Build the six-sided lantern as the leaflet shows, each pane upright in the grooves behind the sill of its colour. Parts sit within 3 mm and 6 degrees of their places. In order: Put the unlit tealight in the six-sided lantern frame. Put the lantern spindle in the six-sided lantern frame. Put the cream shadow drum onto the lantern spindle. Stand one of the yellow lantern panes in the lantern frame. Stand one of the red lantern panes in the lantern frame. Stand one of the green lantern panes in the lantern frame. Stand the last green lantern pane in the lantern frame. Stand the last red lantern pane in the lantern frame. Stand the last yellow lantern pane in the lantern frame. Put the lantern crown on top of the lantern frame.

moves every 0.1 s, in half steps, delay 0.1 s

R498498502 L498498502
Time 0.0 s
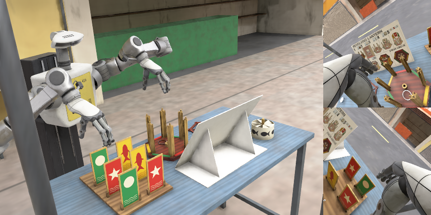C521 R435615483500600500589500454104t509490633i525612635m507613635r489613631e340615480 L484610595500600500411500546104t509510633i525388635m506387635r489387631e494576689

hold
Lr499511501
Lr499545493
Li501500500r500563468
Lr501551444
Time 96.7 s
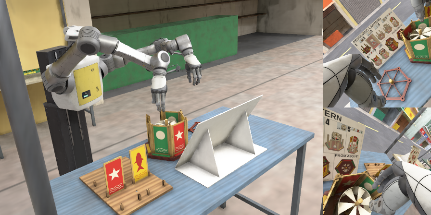C521 R489628572499600496487496401026t515529634i526573636m507572636r489544571e409545587 L536620652500600500453500588039t514477634i526422635m507421635r489457571e493586757

R443506405502472500500e424510409
R442508401500472500500e418524404
R442508401502472500500e418528410
R443510403502472500500e414540413
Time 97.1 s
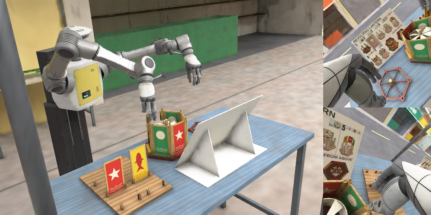C521 R478629551500600497509497400027t515529634i526573636m507572636r489544571e391547567 L535620652500600500453500588039t514477634i526422635m507421635r489457571e493586757

R443508405502474500500e412542423
R443508405502474500500e415534441
R446506407502472498500e415538447
R445508405500472498500e415548449
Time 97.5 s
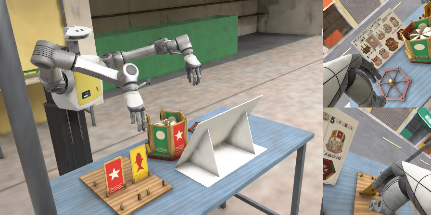C521 R466631531500600498529498404027t515529634i526573636m507572636r489544571e371555553 L535620652500600500453500588039t514477634i526422635m507421635r489457571e493586757

R443508403500472500500
R443508405502472500500
R446506407502472500500
R446506407500474500500e451522487
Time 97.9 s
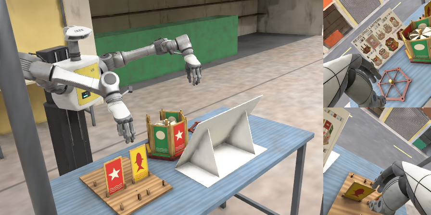C521 R454634510500600500549500413027t515529634i526573636m507572636r489544571e354563546 L535620652500600500453500588039t514477634i526422635m507421635r489457571e493586757

R448506408500474500500e460518491
R454504421500476498500e472516493
R462504438500482498500
R479500467500490500500
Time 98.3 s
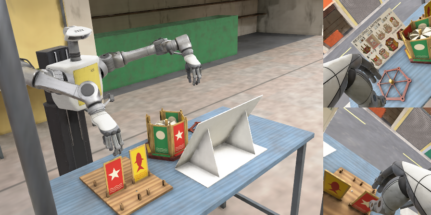C521 R445635492500600500563500423027t515529634i526573636m507572636r489544571e346566545 L535620652500600500453500588039t514477634i526422635m507421635r489457571e493587757

R494496491
hold
hold
hold
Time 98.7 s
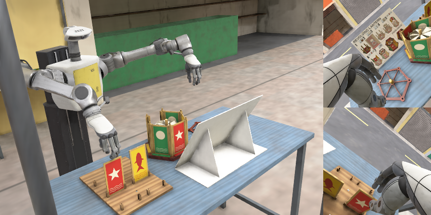C521 R444635491500600500564500424027t515529634i526573636m507572636r489544571e346567545 L535620652500600500453500588039t514477634i526422635m507421635r489457571e493587757

hold
R499498504
R500498508
hold
R501496504
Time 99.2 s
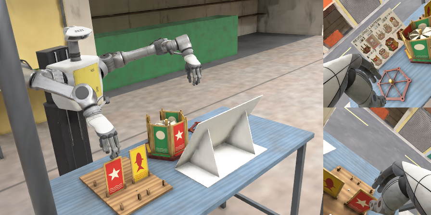C521 R444635491500600500564500424027t515529634i526573636m507572636r489544571e346567545 L535620652500600500453500588039t514477634i526422635m507421635r489457571e493587757

hold
hold
R500516498t500501501i500497500m500497500
R501536496t501504501i500494500m500494500
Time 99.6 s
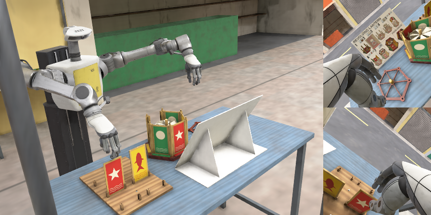C521 R444637491500600500564500424026t515529634i526572636m507572636r489544571e346567544 L535620652500600500453500588039t514477634i526422635m507421635r489457571e493587757

R501544496t501505500
R500540500t501506500i499494500m500494500
R496526503t501506500i500494500m500494500
R496512503t501505500i500494500m500494500
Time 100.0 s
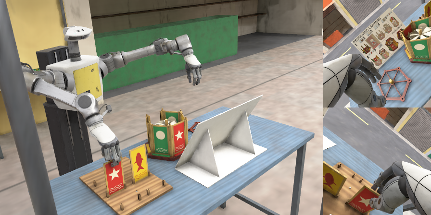C521 R445645490500600500564500423011t516536635i526564636m507564636r489544571e348570543 L535620652500600500453500588039t514477634i526422635m507421635r489457571e493587757

R498502502t501505500i500494500m500494500
Rt501505500i500494500m500494500
Rt501505500i500494500m500495500
Rt500503499i499498499m500498499
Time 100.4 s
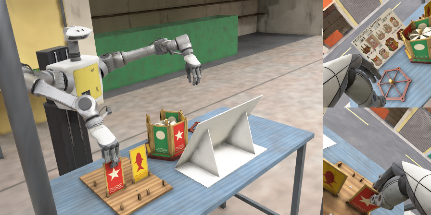C521 R445646490500600500564500423001t517540635i526558637m507557636r489544571e348570543 L535620652500600500453500588039t514477634i526422635m507421635r489457571e493587757

Rt501509496i498496497m500497497r500500498
R498496502t502514494i498494496m499494496r500500497
R498488502t502516494r500500497
R498476502t501514495i499493497r500500497
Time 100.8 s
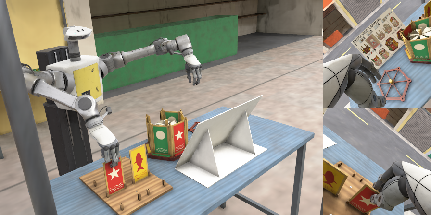C521 R445645490500600500564500423000t517542634i526558635m507557635r489544569e348570543 L535620652500600500453500588039t514477634i526422635m507421635r489457571e493587757

R499464504t501514496r500500497
R499456504t501514496r500500497
R498458502t501514496r500501497e507484505
R500466502t501513495r500501497
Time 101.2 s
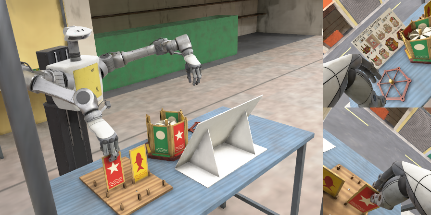C521 R444638490500600500564500423000t517542634i526558635m506558635r489544565e346568544 L535620652500600500453500588039t514477634i526422635m507421635r489457571e493587757

R501480504t501513495m500493496r500501497
Rt501513495r500501497
Rt501513495
Rt501513495m499493497r500501498
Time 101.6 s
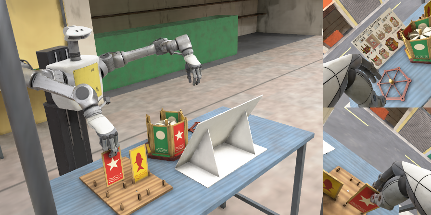C521 R445636490500600500564500423000t517542634i526558635m507557635r489546561e347567544 L535620652500600500453500588039t514477634i526422635m507421635r489457571e493586757

Rr499499503
Rr499499503
hold
Rr500499501
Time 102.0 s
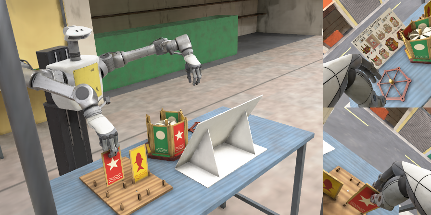C521 R445636490500600500564500423000t517542634i526557635m507557635r488544564e347567544 L535620652500600500453500588039t514477634i526422635m507421635r489457571e493586757

hold
Rr501499501
Rr501499501
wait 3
R498486531
R496474562
R496464586498500500500
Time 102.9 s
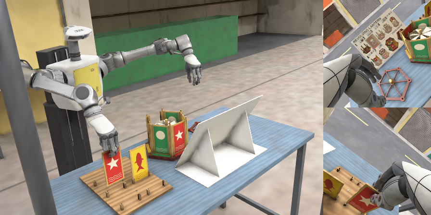C521 R445634494500600500564500423000t517542634i526557635m507557635r489543565e344566545 L535620652500600500453500588039t514477634i526422635m507421635r489457571e493586757

R498460598
R503460601e488480510
R507460602500498500500e498476511
R511458602e506476511
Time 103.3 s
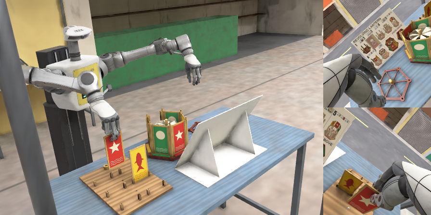C521 R445626514501600499564499424000t517542634i526557635m507557635r489543565e339562547 L535620652500600500453500588039t514477634i526422635m507421635r489457571e493587757

R513458601e516474511
R520458602500500502500
R523456599
R527458599
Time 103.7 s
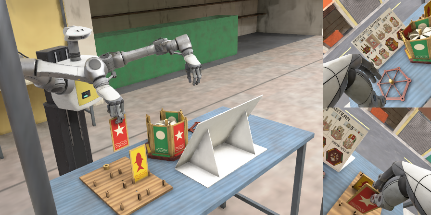C521 R448618535501600498565498424000t517542634i526557635m507557635r489543565e342557549 L535620652500600500453500588039t514477634i526422635m507421635r489457571e493587757

R531458598500498500500
R534458595e556456526
R538456593e563450533
R544456591
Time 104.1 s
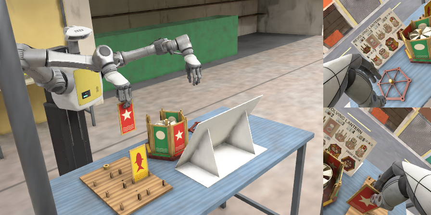C521 R456609555501600497565497424000t517542634i526557635m507557635r489543565e352548554 L535620652500600500453500588039t514477634i526422635m507421635r489457571e493586757

R547458589498498500500
R551460586
R553460584e574462549
R557464583e578462554
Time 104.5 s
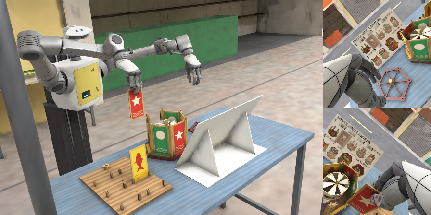C521 R465601571500600496566497425000t517542634i526557635m507557635r489543565e363542560 L535620652500600500453500588039t514477634i526422635m507421635r489457571e493586757

R559474582e580472556
R559496576e581486550
R555520563498498500500e577500540
R531540537e552510518
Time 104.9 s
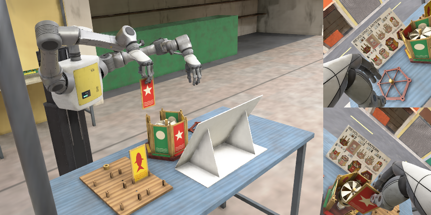C521 R479597590500600496566497425000t517542634i526557635m507557635r489543565e383535574 L535620653500600500453500588039t514477634i526422635m507421635r489457571e493586757

R509548513e529516501
R496532499502500498500
hold
hold
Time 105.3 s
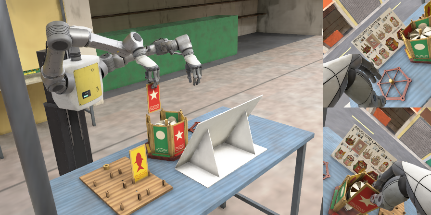C521 R482605593500600496566497425000t517542634i526557635m507557635r489543565e386537574 L535620652500600500453500588039t514477634i526422635m507421635r489457571e493586757

hold
hold
hold
R495500497
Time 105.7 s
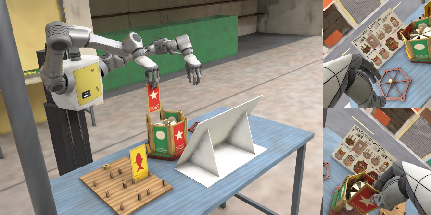C521 R482605593500600496566497425000t517542634i526557635m507557635r489543565e386537573 L536620653500600500453500588039t514477634i526422635m507421635r489457571e493586757

hold
hold
R498498498
hold
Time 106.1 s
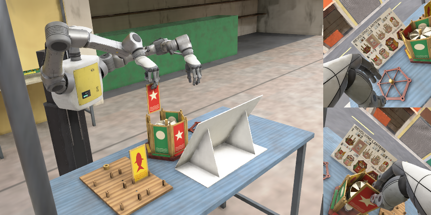C521 R482605593500600496566497425000t517542634i526557635m507557635r489543565e386538573 L535620652500600500453500588039t514477634i526422635m507421635r489457571e493586757

hold
R498500500
R498504500
R498508498
R497508496
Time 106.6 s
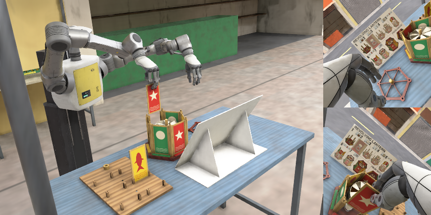C521 R482606593500600496566497425000t517542634i526557635m507557635r489543565e386538573 L535620652500600500453500588039t514477634i526422635m507421635r489457571e493586757

R497508496
R497508496
hold
hold
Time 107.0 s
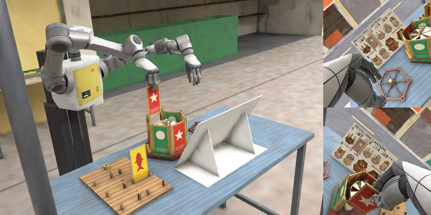C521 R482608592500600496566497425000t517542634i526557635m507557635r489543565e386539572 L535620652500600500453500588039t514477634i526422635m507421635r489457571e493586757

hold
hold
R496524503498500498500
R495554505
R495578505498500498500e529530492
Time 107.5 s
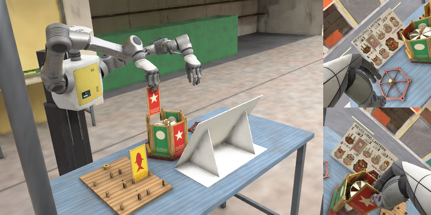C521 R482612592501600495566495425000t517542634i526557635m507557635r489543565e388541571 L535620653500600500453500588039t514477634i526422635m507421635r489457571e493586757

R496590503e535536491
R496598501e539544489
R498594500e538548487
R498580500e533544490
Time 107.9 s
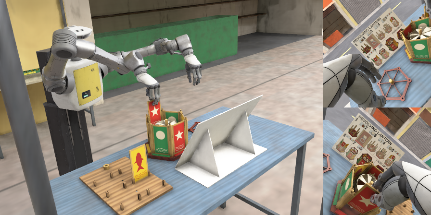C521 R482632593501600494566495425000t517542634i526557635m507557635r489543565e395549569 L535620652500600500453500588039t514477634i526422635m507421635r489457571e493586757

R496560501e525536491
R496534501
hold
hold
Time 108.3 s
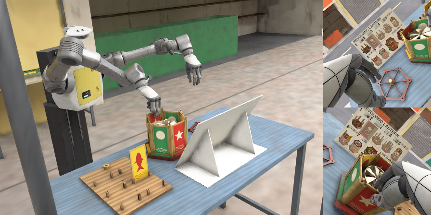C521 R482643593501600494566495425000t517542634i526557635m507557635r489543565e398553568 L535620652500600500453500588039t514477634i526422635m507421635r489457571e493586757

hold
hold
R498504498t502510497i499495498m500495498r500499501
R498508498t501503499i500498499m500498499
R498508500t500499500i500501500m499500500r500501500
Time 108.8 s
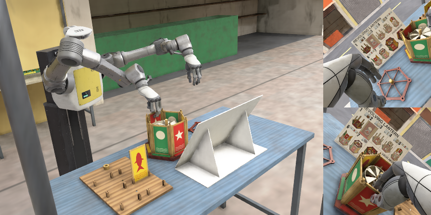C521 R482643593501600494566495425000t517542634i527557635m507557636r489542565e398554568 L535620652500600500453500588039t514477634i526422635m507421635r489457571e493587757

R498506500m500501500r500501499
Ri500501500
R496494501t500500499i500501500m500501500
R496468501t500497500i500503500m500503500
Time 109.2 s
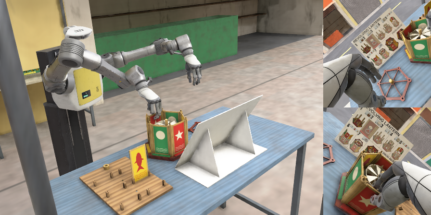C521 R482645593501600494566495425003t517540634i527559635m507559636r489543565e399555568 L535620652500600500453500588039t514477634i526422635m507421635r489457571e493587757

R497442494t499493500i500507500m500508500r500500502
R493430473t498490500i499510500m500511499r500500504e465470497
R488434445t499491500i499510500m500510500r500500505e450476485
R482458418502502502500t499496500m500506500r500500504e445494470
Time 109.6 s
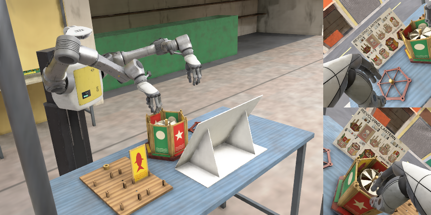C521 R481633589501600494566495425020t515532634i526568635m507568635r489543568e390549566 L535620653500600500453500588039t514477634i526422635m507421635r489457571e493587757

R481484400e446512461
R479500392502500500500e449522459
R479504392502500500500e452526460
R477506392502502500500r500500501e457526466
